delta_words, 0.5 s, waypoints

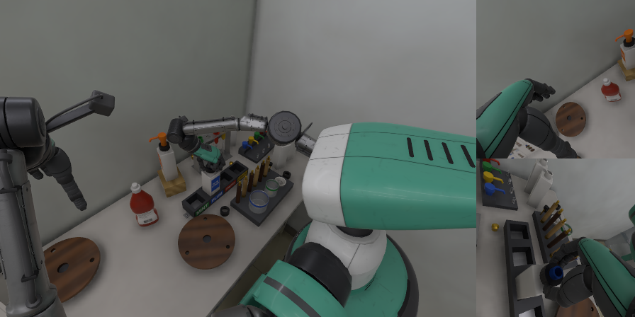R -65 618 589, 0 100 0, 99 0 17, 32, tips 16 23 124, 24 71 125, 6 69 125, -10 43 56, -22 42 51. L -289 328 254, 1 100 1, 74 0 -67, 96, tips 15 12 123, 21 -106 124, 4 -106 125, -13 -107 122, -28 -104 102. Base. Camera 800, 5 69 72, 100 -7 0

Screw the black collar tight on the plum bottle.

R right 1 up 1 away 1 ccw 43 open 9t499494500i500505500m500506500r500500501l501499501 L right 0 tipaway 0 B500500500
